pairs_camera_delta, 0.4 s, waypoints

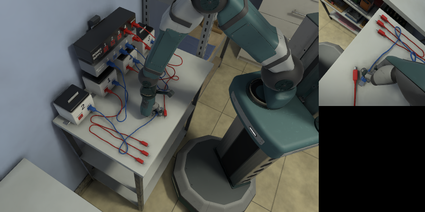R -16 15 998, 35 9 93, -55 82 13, 0, tips 48 54 113, 20 45 120, 6 40 64. Base. Camera 841, 5 -56 -82

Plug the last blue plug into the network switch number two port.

position x=-1 y=-19 z=-21 rotation rx=+0.1 ry=-1.7 rz=-2.5 thumb thumb_x=-12 thumb_y=+2 thumb_z=+2 index index_x=+1 index_y=-1 index_z=-1 middle middle_x=+0 middle_y=+0 middle_z=+0 | base forward=+0 left=+0 turn_left=+0.0
